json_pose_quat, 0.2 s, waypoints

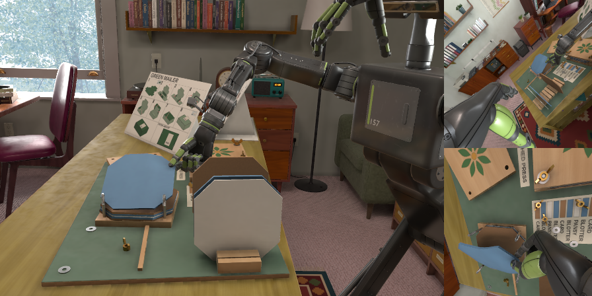R 653 -208 124, 89 32 -32, -24 -27 -93, 0, tips 17 40 124, 17 53 126, 6 45 63, -10 43 56, -22 42 51. L 461 202 459, 0 0 -100, -83 56 0, 96, tips 15 12 123, 21 -106 124, 4 -106 125, -13 -107 122, -28 -104 102. Base. Camera 998 764 508, -43 -85 -31, -90 44 2
{"right": {"position": [0.653, -0.208, 0.124], "rotation": [0.447, -0.702, 0.408, -0.374], "gripper": 0.000, "thumb": [0.017, 0.040, 0.124], "index": [0.017, 0.053, 0.126], "middle": [0.006, 0.045, 0.063], "ring": [-0.010, 0.043, 0.056], "little": [-0.022, 0.042, 0.051]}, "left": {"position": [0.461, 0.202, 0.459], "rotation": [0.000, 0.467, -0.884, -0.002], "gripper": 0.096, "thumb": [0.015, 0.012, 0.123], "index": [0.021, -0.106, 0.124], "middle": [0.004, -0.106, 0.125], "ring": [-0.013, -0.107, 0.122], "little": [-0.028, -0.104, 0.102]}, "base": [0.000, 0.000, 0.000]}

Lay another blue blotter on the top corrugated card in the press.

{"right": {"position": [0.651, -0.209, 0.109], "rotation": [0.449, -0.702, 0.411, -0.371], "thumb": [0.022, 0.063, 0.114], "index": [0.021, 0.030, 0.114]}, "left": {"position": [0.461, 0.203, 0.460]}}
